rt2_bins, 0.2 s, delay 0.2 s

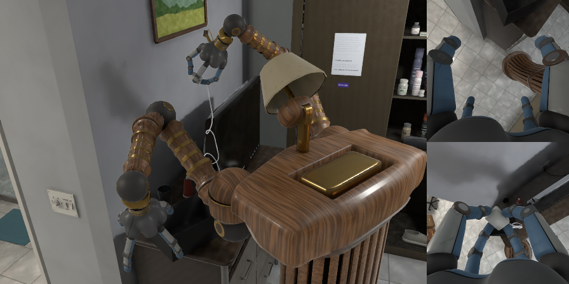R 639 -22 1824, 61 22 -76, -57 -55 -61, 43, tips 0 -33 178, 26 1 178, 0 30 178, -26 1 178. L 233 463 1478, 33 -23 -92, 33 -88 34, 195, tips 0 110 179, 110 0 179, 0 -110 179, -110 0 179. Camera -629 822 2220, 74 -53 -42, -60 -80 -4

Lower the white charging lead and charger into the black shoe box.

0 122 164 128 127 138 138 218 128 128 128 128 128 128 128 128 128 128 128 128 128 128 128 128 128 128 0 128 128 128 128 128 128 128 128 128 128 128 128
